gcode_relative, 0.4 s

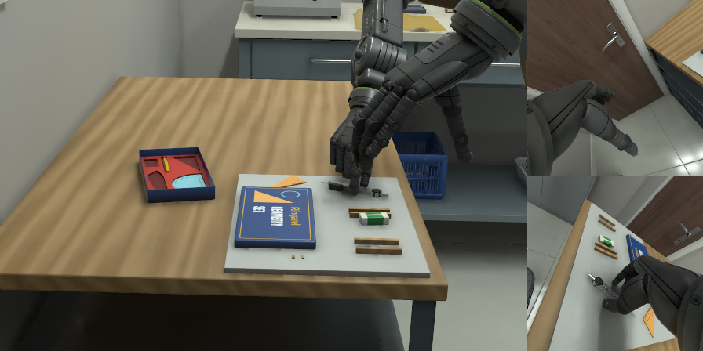R 362 -132 21, 1 2 -100, 56 83 2, 17, tips 12 19 105, 13 59 105, 5 37 63, -8 34 55, -18 33 50. L 436 365 236, 0 0 -100, -100 0 0, 81, tips 13 10 103, 18 -89 104, 3 -90 105, -11 -90 102, -24 -88 86. Base. Camera 673 1121 486, -12 -94 -33, -99 12 2

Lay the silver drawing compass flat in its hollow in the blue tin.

T1 G91 G1 X0.0 Y0.0 Z0.0 A0.0 B0.0 C0.0 S0.0
T1 M100 (thumb) 0.0 7.1 0.1
T1 M100 (index) 0.1 -5.4 0.1
